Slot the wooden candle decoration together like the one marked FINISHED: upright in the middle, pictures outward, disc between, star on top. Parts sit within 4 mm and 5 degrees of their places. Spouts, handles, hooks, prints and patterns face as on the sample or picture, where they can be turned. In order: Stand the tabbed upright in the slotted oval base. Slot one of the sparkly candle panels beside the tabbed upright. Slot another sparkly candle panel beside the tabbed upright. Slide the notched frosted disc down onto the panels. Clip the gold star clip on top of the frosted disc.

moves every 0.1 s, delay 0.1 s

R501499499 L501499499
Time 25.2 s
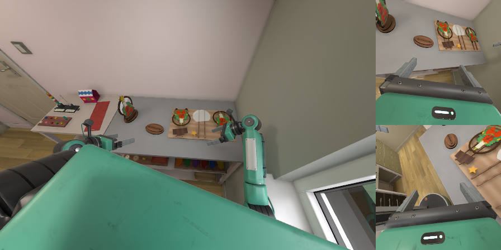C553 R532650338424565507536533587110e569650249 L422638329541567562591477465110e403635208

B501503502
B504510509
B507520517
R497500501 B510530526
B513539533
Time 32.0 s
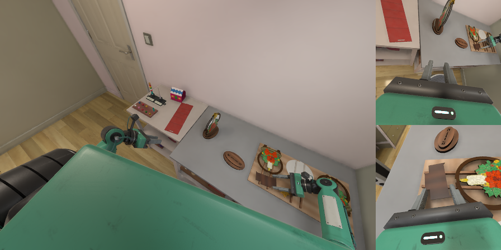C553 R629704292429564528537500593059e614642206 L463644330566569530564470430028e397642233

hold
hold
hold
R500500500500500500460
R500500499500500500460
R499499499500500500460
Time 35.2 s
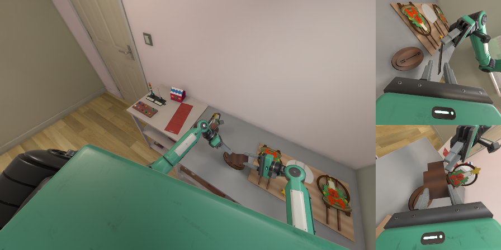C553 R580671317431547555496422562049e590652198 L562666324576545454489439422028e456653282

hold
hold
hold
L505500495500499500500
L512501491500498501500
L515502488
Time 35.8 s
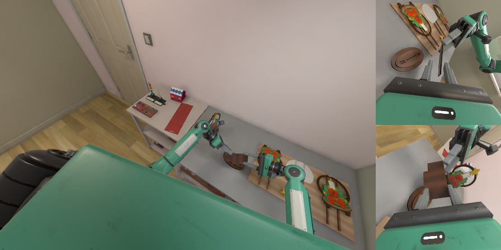C553 R580671317430546555496421562049e590653198 L563666323577545455490439422028e457653281

L515504489499499500500
L512505491
L508504493
Le506500497
L500499499
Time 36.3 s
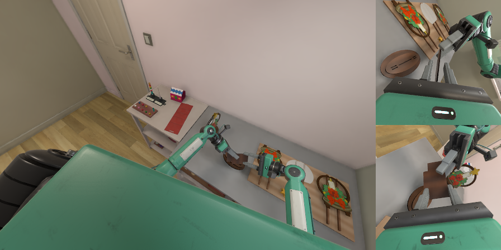C553 R580671317430546555496421562049e589653199 L570669318577546455492438422028e461653279

hold
hold
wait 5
L498499500500500500472
hold
hold
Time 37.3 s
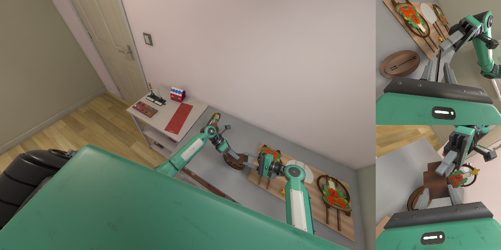C553 R580671317430546555496421562049e589653199 L571668318577546455492438422020e462653278

hold
R499499499500500499500
hold
L499499499
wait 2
R499500499500500500510
hold
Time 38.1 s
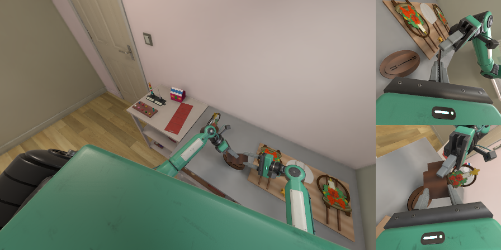C553 R580671317430546555496421562049e590653198 L571668318577545455492438422002e462653278

R498499500
hold
hold
hold
R499495496501499498500 L500502502503502499500
R498489489502497495500 L501507507507505498500
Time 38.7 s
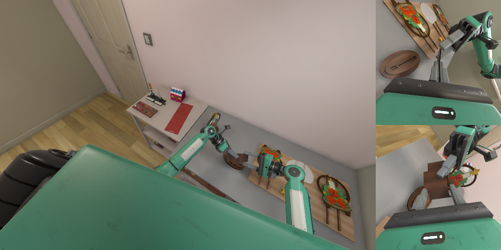C553 R580671317430546555496421562059e589653199 L571668318577546455492438422002e462653278

R498489487504494490500 L502510508511508496500
R499494491506491485500e511496497 L502511507516512494500
R500499496508488481500 L502511505520514493500
R501503499508486480500 L502511504521515493500
R504505499508485480500 L503511504521516493500
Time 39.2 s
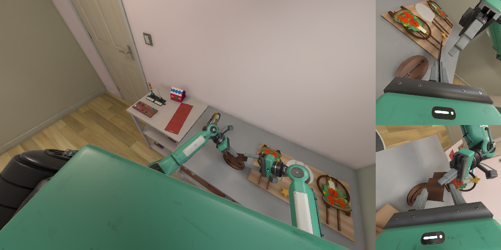C553 R580668313435557550470420552059e595650196 L572674322573550454472460413002e462651286

R505507499508485480500 L503511503521516493500e505494513
R506508499508484480500 L503512503521515493500e504495511
R507508499507484481500 L503512502521515493500e503495511
R508508500507484481500 L502513503520515493500e503496511
R509509500506483481500 L502515503518514494500e503496509
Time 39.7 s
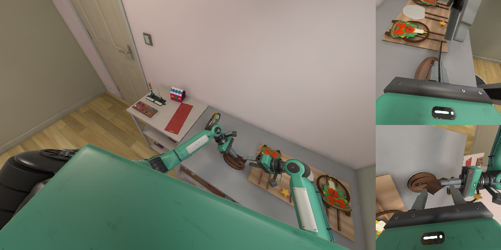C553 R583672313446573542430433525059e605646198 L575681324567560455444501417002e463648293

R511508500506483481500 L501517503515511495500e503497506
R512508499506483481500 L500518501510507497500
R513509499505482482500 L500515499505504498500
R514509499505482482500
R515508499504482482500 L499500500
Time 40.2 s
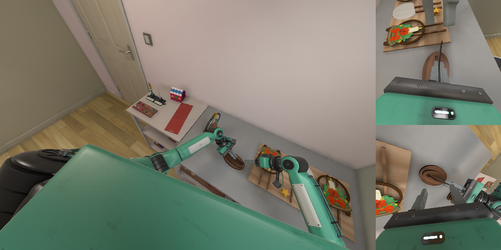C553 R590677313461585536408462491059e615641201 L576690325564565458431524432002e465647295

R515508498504482482500
R517508499503481482500
R517507498502481483500
R518506498502481483500
R519507498502480483500
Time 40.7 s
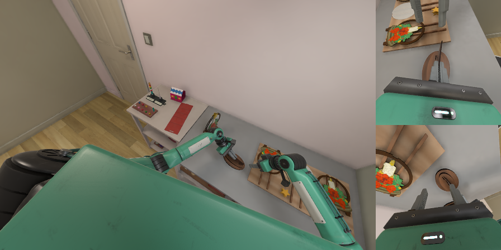C553 R600682312480593531410495456059e624635203 L576690325564565458431524432002e465647295

R520506499501480483500
R520506498500481483500
R520505498500481483500
R521505498499480483500
R522504498498480483500
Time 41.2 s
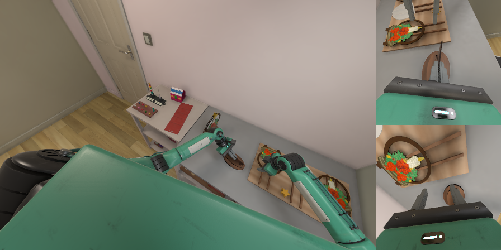C553 R611686312499596529436522426059e632628205 L576690325564565458431524432002e464647295

R522504498498480483500
R523503498498480483500
R522503497497480484500
R523503497496480484500
R523503497495481484500
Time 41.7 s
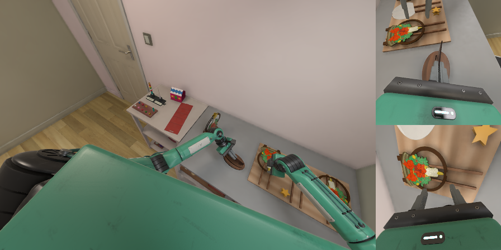C553 R624689311519594528478532408059e638621207 L576690325564565458431524432002e464647295

R524502497494481483500
R523503497494480484500
R524503498494480484500
R524504497493481484500
R522505497493483485500
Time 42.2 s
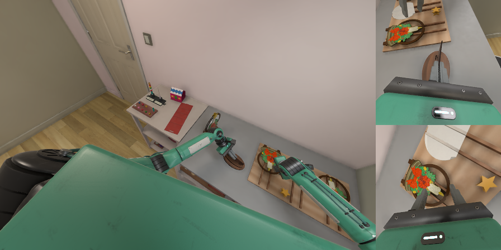C553 R638692310537588529523521405059e643616208 L576690325564565458431524432002e464647295

R520506496493484486500
R516508497494487488500
R511512498496491492500
R505511499498495496500
R501505499499498498500
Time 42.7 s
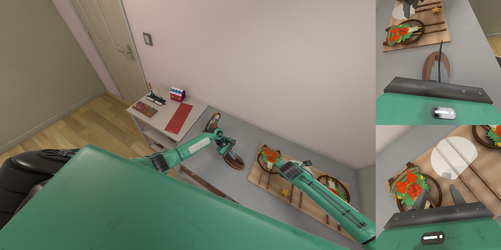C553 R648697308549582531551502414059e644614209 L576690325564565458431524432002e464647295

hold
hold
hold
R499498499500500500460 L501497502500499499500
L503496505500498499500
L501499503
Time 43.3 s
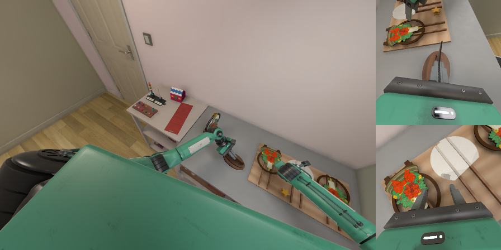C553 R649698308550581531553500415053e644614210 L576690325564565459431524431002e464647295

R499499500 L499503500
L498504498
L499503499
L499503499
L499502499
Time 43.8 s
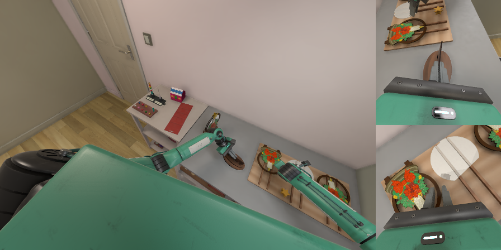C553 R649698308550581531553500415019e644614210 L577692326565564459432524431002e465646295

L498501498499500500500
L497501497498500502500
L498500499495500505500
L500499502493500507500
L502500504492500509500
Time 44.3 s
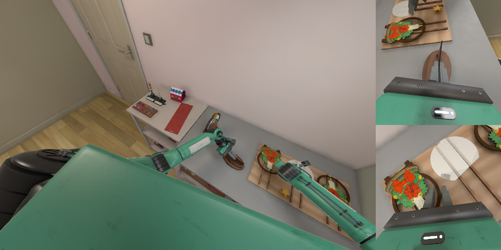C553 R649698308550581531553500415019e644614210 L577692326563565457432520430002e466646296

R499500500 L503500504492500509500
R498506501 L502500503493500507500
R498513501 L501500502496499504500
R498514500 L500502502
R498511500 L499504501500500501500
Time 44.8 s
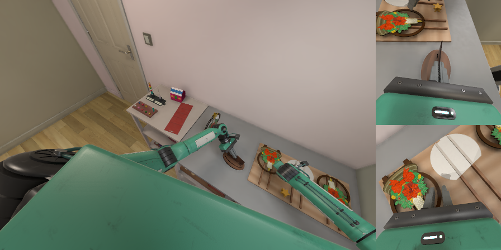C553 R648701309550581531553500415019e642616211 L578692327554566448430501428002e474640302

R498506500 L499504500
hold
hold
hold
R499498500500500500481 L499506500
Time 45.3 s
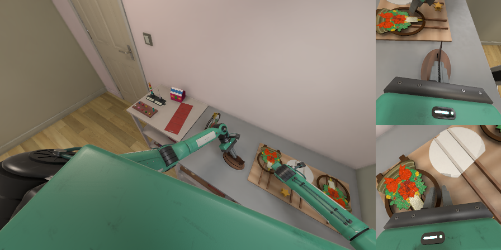C553 R648705309550581531553500415019e641618212 L579693328554566447430499428002e475640303

L498510499501499500500
L498510499
L498509499
L498508499
hold
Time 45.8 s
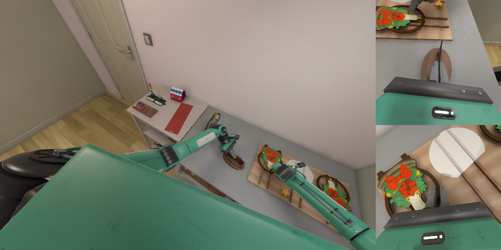C553 R648705309550581531553500415011e642618212 L579695328554566448431500428002e476640303

L498504499
L498501499
L498500499
hold
hold
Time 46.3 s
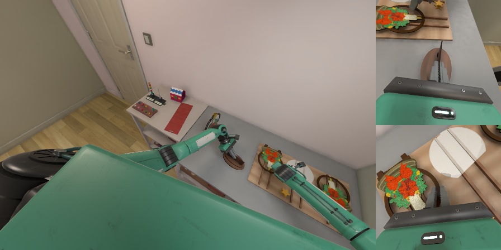C553 R648705309550581531553500415011e641618212 L579695327554566448431500428002e475640302

hold
L499499499501500500526
hold
hold
R499496500 L498496500e503500498
R497486500 L494487504501500499500
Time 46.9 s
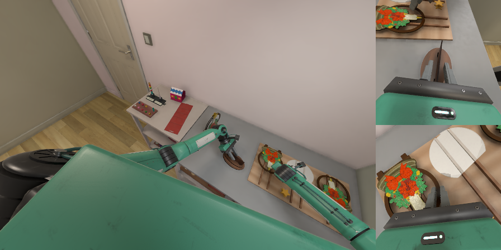C554 R648705309550581531553500415011e641618211 L578695327554566448431500428028e475640302

R493474502499500501500 L490478507503499497500
R482467509496500503500 L486470510510498493500
R470466515493501505500 L484467512516498489500
R461470520491501507500 L485469511519497486500e465514487
R458475523490501508500 L487472509521497484500e467514482
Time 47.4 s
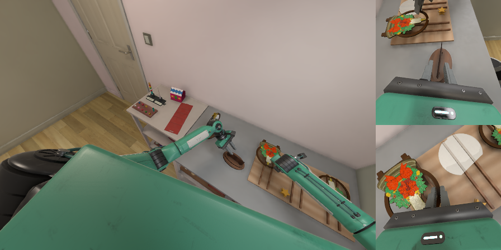C553 R639690314545586524552497415011e643615215 L572681333564567462434521428028e463644300

R456479524489502508500 L489474507522497484500
R454481524488502508500 L489476507522496484500
R454482524488502508500 L490477507521496484500
R454482524489501508500 L491478507521496485500e479508480
R457484523490501508500 L494481505519497486500e485507481
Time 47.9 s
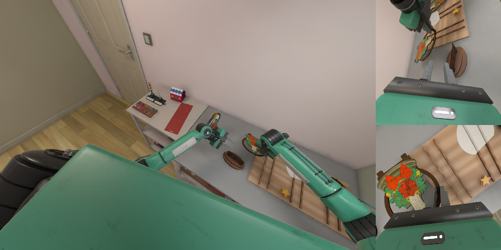C554 R615680327532595503551486415011e635620237 L567668337583555493452566442028e446651290

R461487520491502507500 L498485504517497488500
R469490515493502505500 L504491504513498491500
R477493511495501504500 L508496502508499494500
R488496506 L506499501504499497500
R496498501
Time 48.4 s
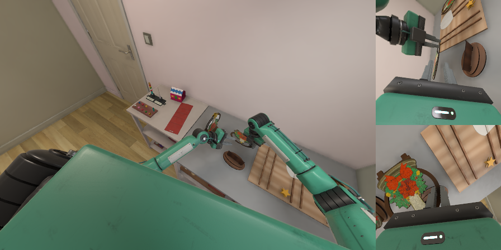C554 R598674336521597489551479416011e624621256 L568663340591539509467585459028e441653283

hold
hold
hold
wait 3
L500499499
hold
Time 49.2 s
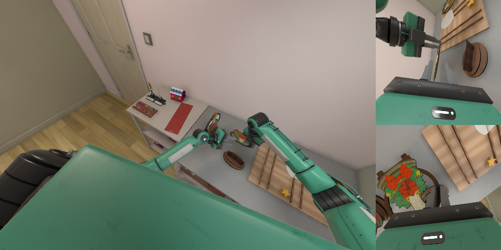C554 R598674336521597489551479416011e623621257 L568663340591539509467585459028e441653282

hold
hold
L506503501500501499500
L513506502500502498500
L517508503
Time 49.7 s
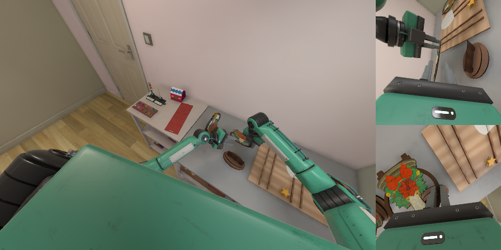C554 R598674336521597489551479416011e623621257 L571664340592538508468586460028e443653283

L517508503500501499500
L514505502
L509503500
L504501499
hold
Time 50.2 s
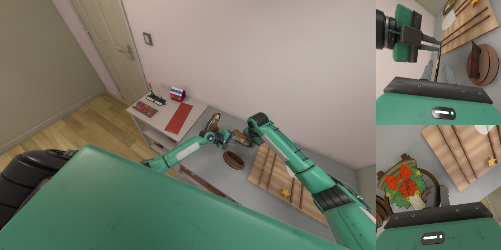C554 R598674336521597489551479416011e623621257 L578668341593537507469586460028e449652286

hold
hold
L499499499500500500472
hold
hold
hold
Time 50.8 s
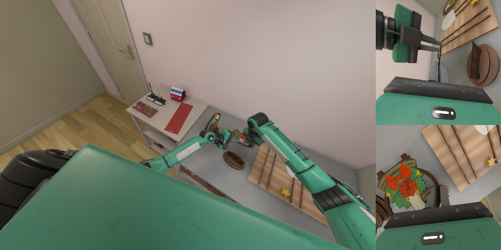C554 R598674336521597489551479416011e623621257 L578668341593537507468586460003e449652286

hold
hold
R499499499500500500510
R499499499500500500508
hold
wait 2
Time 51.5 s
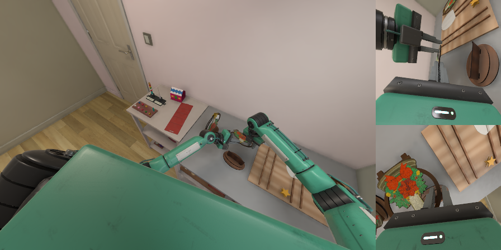C554 R598674336521597489551479416019e623621257 L578668341593537507468586460002e449652286

hold
R504495500500499500500 L499499499499501501500
R511488500501498500500 L500500498496501503500
R521487494504497498500 L500501497494500505500
R532492483506495497500 L501499497493501506500e510497504
R538498473507493496500 L503496498491501507500
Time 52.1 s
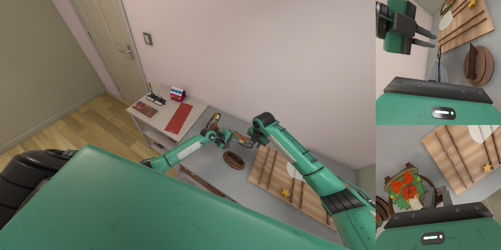C554 R605671334523597493554481418019e627619254 L579668341590543503463581454002e451651287

R540503469508493496500e528493452 L504494499490501508500
R539506469509493496500 L504493499489501509500
R538506470509492496500 L504492500488501509500
R537507469508492496500 L504491500488502509500
R536508469508493496500 L504491500488502510500
